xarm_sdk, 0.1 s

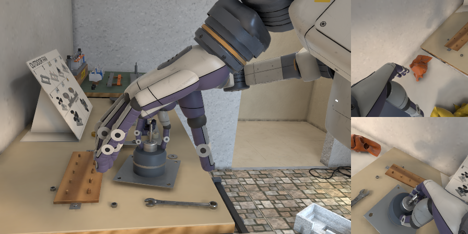R 581 -119 89, -3 22 -98, 99 11 0, 30, tips 15 13 124, 15 73 126, 6 43 74, -10 41 66, -21 39 60. L 544 315 257, 0 0 -100, -100 4 0, 96, tips 15 12 123, 21 -106 124, 4 -106 125, -13 -107 122, -28 -104 102. Base. Camera 534 639 414, -2 -95 -31, -100 0 6
right.set_servo_cartesian([580.7, -118.5, 89.0, -179.9, -12.6, 96.1])
right.set_gripper_position(267)
right.move_thumb(15.2, 13.1, 124.4)
right.move_index(14.8, 73.1, 125.7)
right.move_middle(6.4, 43.5, 74.3)
right.move_ring(-9.8, 40.7, 66.3)
right.move_little(-21.1, 39.4, 59.6)
left.set_servo_cartesian([544.1, 315.2, 257.5, -180.0, 0.1, -92.5])
left.set_gripper_position(850)
left.move_thumb(15.1, 12.0, 123.1)
left.move_index(21.1, -105.7, 124.2)
left.move_middle(4.0, -106.2, 125.3)
left.move_ring(-12.5, -106.9, 121.5)
left.move_little(-28.1, -104.4, 102.2)
base.move(0.0, 0.0, 0.0)

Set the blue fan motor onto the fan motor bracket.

right.set_servo_cartesian([580.5, -118.5, 88.8, -179.8, -12.6, 96.1])
right.set_gripper_position(27)
right.move_thumb(19.8, 61.4, 106.4)
right.move_index(22.3, 29.8, 104.1)
right.move_middle(6.4, 43.5, 71.8)
right.move_ring(-9.8, 40.7, 63.8)
right.move_little(-21.1, 39.4, 56.7)
left.set_servo_cartesian([544.0, 315.2, 257.9, -180.0, 0.1, -92.5])
base.move(0.0, -0.2, 0.0)
